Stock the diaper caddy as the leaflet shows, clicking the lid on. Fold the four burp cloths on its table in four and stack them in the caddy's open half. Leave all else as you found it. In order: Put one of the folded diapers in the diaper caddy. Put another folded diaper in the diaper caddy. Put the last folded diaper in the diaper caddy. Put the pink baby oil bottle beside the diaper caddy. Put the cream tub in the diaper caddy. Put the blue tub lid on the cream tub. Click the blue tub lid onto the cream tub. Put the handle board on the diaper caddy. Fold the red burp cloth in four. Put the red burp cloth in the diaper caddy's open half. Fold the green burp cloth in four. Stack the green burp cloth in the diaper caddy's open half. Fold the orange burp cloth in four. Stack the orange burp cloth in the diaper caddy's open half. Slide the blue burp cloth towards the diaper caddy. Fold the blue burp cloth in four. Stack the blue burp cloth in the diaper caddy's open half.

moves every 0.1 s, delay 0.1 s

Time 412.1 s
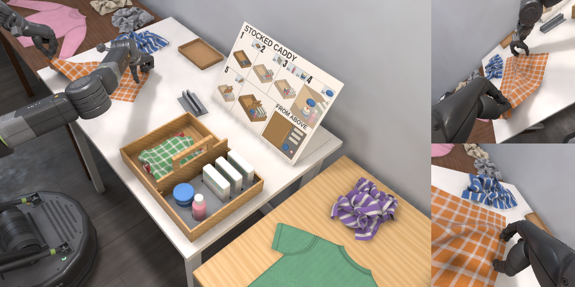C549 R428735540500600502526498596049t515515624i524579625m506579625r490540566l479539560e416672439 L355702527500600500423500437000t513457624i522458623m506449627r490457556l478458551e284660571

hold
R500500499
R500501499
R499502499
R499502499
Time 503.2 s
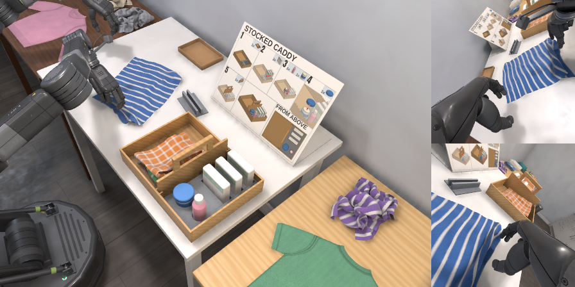C549 R413725492501600499573498432050t515514625i524579626m506579625r490541566l479539560e407659434 L396703567501600500404501527049t515485624i524421625m507421625r490460566l479461560e302684568

R497517501501508500500e505526508
R497517501500506500500e503524508
R499514501500504500500e501519508
R500511501500503500500e502517504 L499499499
R500507500e502513502
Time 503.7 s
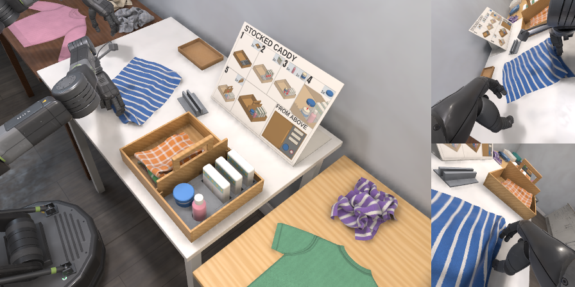C549 R412734493501600499566499425050t515514625i524579626m506579625r490541566l479539560e409670437 L396703567501600500404501527049t515485624i524421625m507421625r490460566l479461560e302684568

hold
hold
hold
R500499499
hold
hold
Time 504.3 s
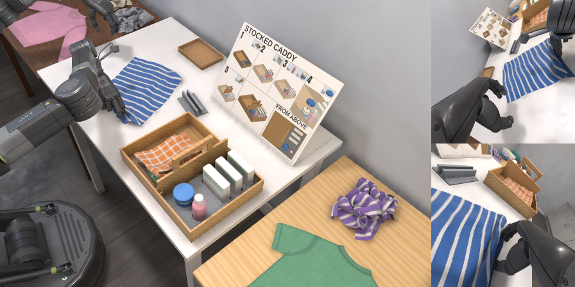C549 R412735493501600499565499424050t515514625i524579626m506579625r490541566l479539560e409673438 L396702567501600500404501527049t515485624i524421625m507421625r490460566l479461560e302684568

hold
R500500498
R500501498
R500502499
R500502499e501508501
R500502499e501509501
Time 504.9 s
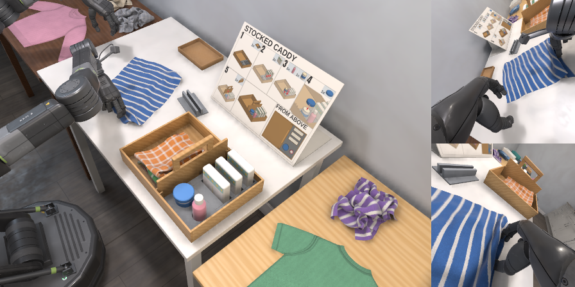C549 R412736493501600499565499424050t515514625i524579626m506579625r490541566l479539560e409674438 L396703567501600500404501527049t515485624i524421625m507421625r490460566l479461560e302684568

Re501508501
R500500498
hold
hold
R499500497500499500500t500501499
R498500496500498500500
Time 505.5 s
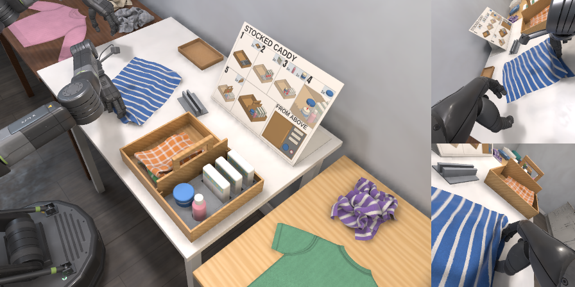C549 R412736493501600499565499424050t515514625i524579626m506579625r490541566l479539560e410676437 L396703567501600500404501527049t515485624i524421625m507421625r490460566l479461560e302684568

R497500493500497499500t499501499
R495500491500496499500
R494500489500494500500
R493500487499493500500e504492491
R493500486499493500500e502488493
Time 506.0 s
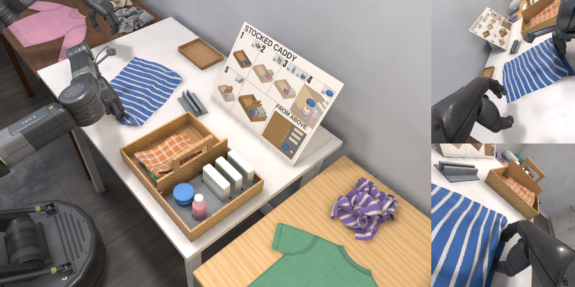C549 R411737490501600500570499428049t515515624i524579626m506579625r490541566l479539560e412676435 L396703567501600500404501527049t515485624i524421625m507421625r490460566l479461560e302684568

R492500487500493500500t499500500m500501500e502487492
R492500487500493500500t499500501e502489492
R493500486500493500500e501487492
R493500486499493500500e501488492
R493501486499493500500e500489494
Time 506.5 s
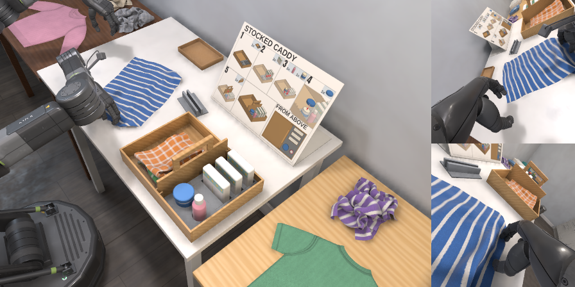C549 R407736484502600500578498438050t515514624i524579626m506580625r490541566l479539560e413669430 L396702567501600500404501527049t515485624i524421625m507421625r490460566l479461560e302684568

R493501488499494500500e499489495
R494501490499495500500t498500500e498490497
R495501492500496500500e497491499
R497501494500497500500e497492500
Re497494501
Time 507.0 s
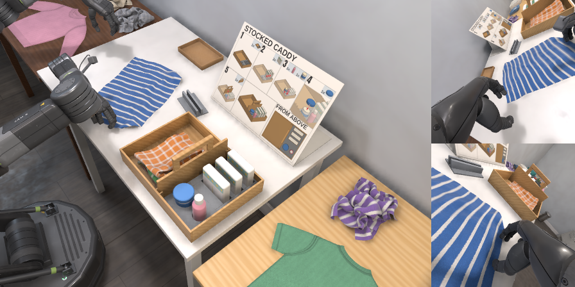C549 R405736479502600499584498445050t516515625i524579626m506580625r490541566l479539560e413663427 L396703567501600500404501527049t515485624i524421625m507421625r490460566l479461560e302684568

hold
R499501498
Rt498500500
hold
L502500498
Rt497500500 L505502497
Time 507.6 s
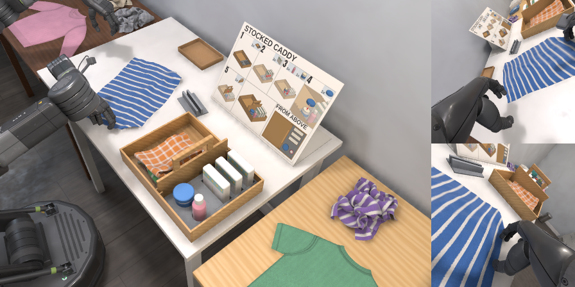C549 R404736479501600500584499446050t515514624i524579626m506580625r490541566l479539560e413661426 L396703567501600500404501527049t515485624i524421625m507421625r490460566l479461560e302684568

R499499499 L511504496500501500500
R499498499 L516507494500502500500
R500496499 L523510492500503500500
R500494500 L528512491501504500500
R500493500t501500500 L532514489501504500500
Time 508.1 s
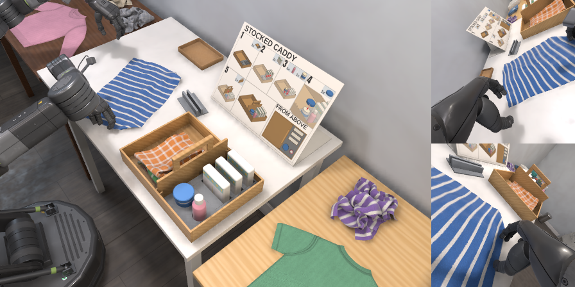C549 R404736479501600499584498447050t513514624i524579626m506580625r490541566l479539560e412661426 L402706565500600499404501530049t515485624i524421625m507421625r490460566l479461560e308685567

R499494500500499500500t502500500 L532516489501504500500
R499495501499498500500 L532516490500504500500
R500496502499498500500 L533517491500504499500
R501496503500497500500t501500500 L532518491500505499500
R501497503501496500500 L531518491500505499500
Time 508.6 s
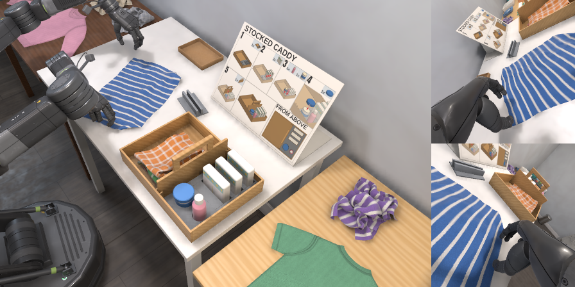C549 R404734480502600498586498448050t514514624i524579626m506580625r490541566l479539560e412660427 L419715561500600500407500537049t515485624i524421625m507421625r490460566l479461560e324688562

R501497503501496500500 L532518490500505499500
R500497503500496500500 L531518490500505499500
R500497503500496500500 L528517492501504499500
R500498503500496500500 L524514493501504499500
R500498502 L519511494
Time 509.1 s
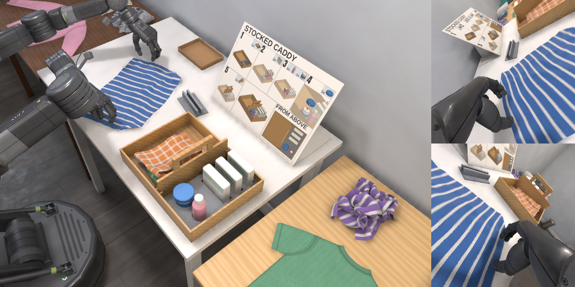C549 R405733482502600499589498454050t515514625i524579626m506580625r490541566l479539560e412659427 L435724557501600499411501545049t515485624i524421625m507421625r490460566l479461560e341691553

R500498501500498500500 L513507495500502500500
L507504497
hold
hold
hold
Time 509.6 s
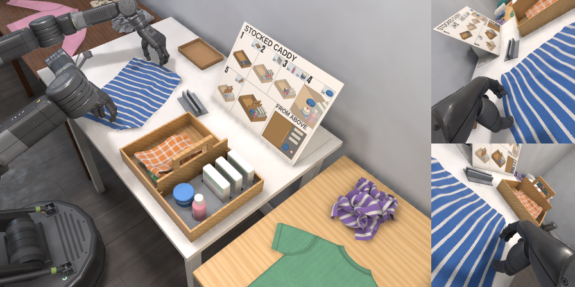C549 R405732483501600498590498457050t515514625i524579626m506580625r490541566l479539560e411659427 L442729556501600499412501548049t515485624i524421625m507421625r490460566l479461560e349691547

R500499499
hold
L500498497
L501498496
hold
L499498498
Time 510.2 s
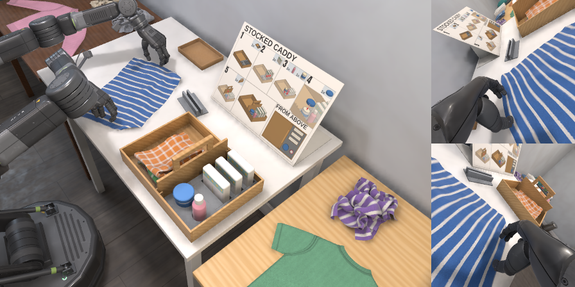C549 R405732483501600498590498457050t515514625i524579626m506580625r490541566l479539560e411659427 L442728555501600499412501548049t515485624i524421625m507421625r490460566l479461560e349691546

hold
hold
R499500499 L499501499
R500501499 L500503499
R500502500501500500500 L500506499
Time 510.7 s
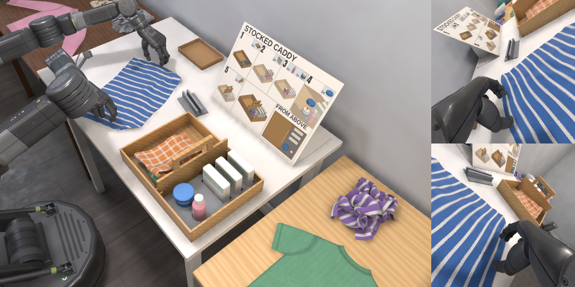C549 R405732483501600498590498457050t515514625i524579626m506580625r490541566l479539560e411659427 L442729555501600499412501547049t515485624i524421625m507421625r490460566l479461560e349691546

R501503500 L500508499
R501503499 L499509499500500499500
R501503499 L499508499e500502501
R500502499 L499506500
R500501500 L499504499
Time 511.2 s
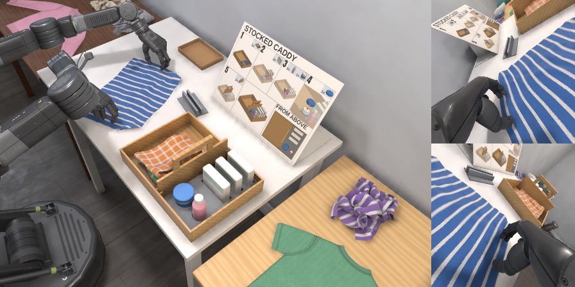C549 R406734483501600499590498457050t515514625i524579626m506580625r490541566l479539560e412661427 L442733555502600499412502548049t515485624i524421625m507421625r490460566l479461560e348693547

R500500499 L499502498
hold
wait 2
R500499499501500500500 L499500498
R500500499
R499501499 L500501499
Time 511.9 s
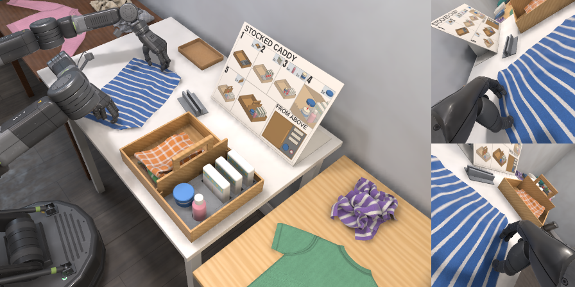C549 R406735483501600499590498457050t515514625i524579626m506580625r490541566l479539560e412661427 L442735556502600499412502548049t515485624i524421625m507421625r490460566l479461560e348694547

R499502499 L500502499
R500503499 L499503498
R500503499 L499502498
L499501498501500501500
R499500498 L499500498
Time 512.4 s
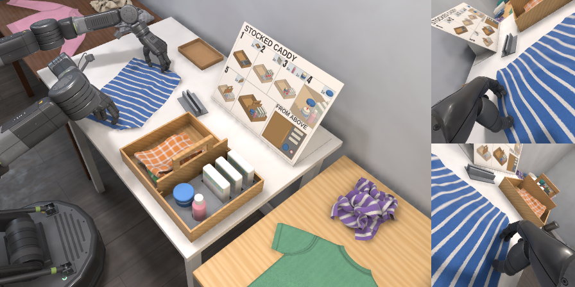C549 R406736484501600500590499457050t515514625i524579626m506580625r490541566l479539560e412662427 L442736556502600499412502548049t515485624i524421625m507421625r490460566l479461560e348695547

hold
R500500499 Lt501499500
hold
hold
hold
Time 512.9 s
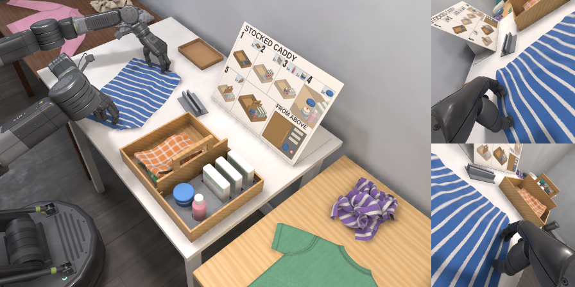C549 R406736484501600500590499457050t515514624i524579626m506580625r490541566l479539560e412662427 L442737555501600500412501548048t515485624i524421625m507421625r490460566l479461560e349694546

Rt500505500i500495500m500495500 Lt501495500i500505500m500504500
hold
Ri500494500m500495500 Li500505500m500504500
Rt500505500i500494500m500495500 Lt500496500i500505500m500504500
Ri500494500m500495500 Lt500496500i500505500m500504500
Rt500505500i500494500m500495500 Li500505500m500504500
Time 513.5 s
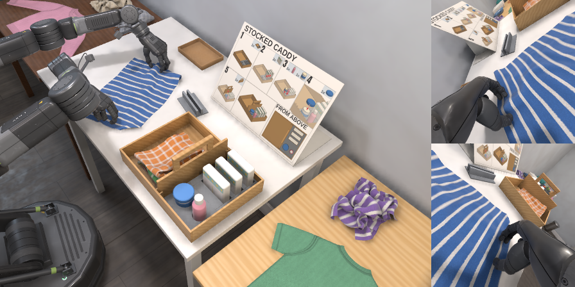C549 R406736484501600500590499457039t515518625i524571626m506573625r490541566l479539560e412662427 L442737555501600500412501548038t515480624i524428625m506427625r490460566l479461560e349694546

Rt500505500i500494500m500495500 Lt500496500i500505500m500504500
Rt500505500i500494500m500495500 Lt500496500i500505500m500504500
Rt500506500i500494500m500495500 Lt500496500i500506500m500504500
Rt500506500i500493500m500495500 Lt500495500i500506500m500504500
Rt500506499i500493499m500495500 Lt500495500i500506500m500504501
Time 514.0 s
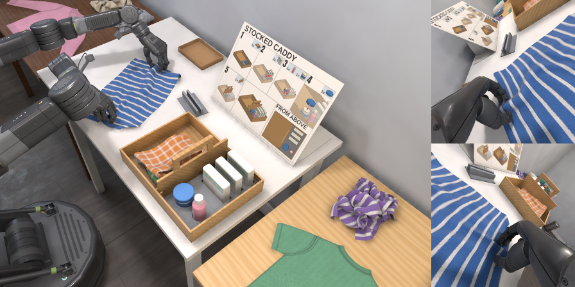C549 R406736484501600500590499457025t515524625i524563626m506565625r490541566l479539560e412662427 L442737555501600500412501548027t515476624i524436626m506433625r490460566l479461560e349694546

Rt500506499i500493499m500495500 Lt500495500i500506500m500504501
Rt500506500i500494500m500495500 Lt500495500i500506500m500505500
Rm500495500 Lt500495500i500506500m500506500
Rt500504500i500495500m500495500 Lt500495500i500507500m500506500
Rt500506500i500494499m500495500 Lt500495500i500507500m500505500
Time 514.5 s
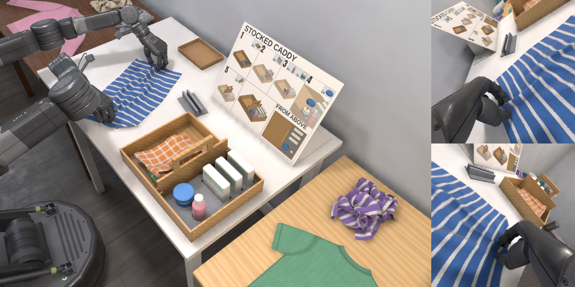C549 R406736484501600500590499457010t515531625i524554626m506558625r490541566l479539560e412662427 L442736555501600500412501548012t515469625i524444626m506441626r490460566l479461560e349694546

Rt500507500i500494499m500495500 Lt500494500i500507499m500506500
Rt500506500i500495499m500495500 Lt500494500i499506498m500506500
Rt500507499m500495500 Lt500494500m500506500
Rt500508499m500494499 Lt500494499m500506499
Rt501511497i498495498m500496498 Lt500492499m500505499
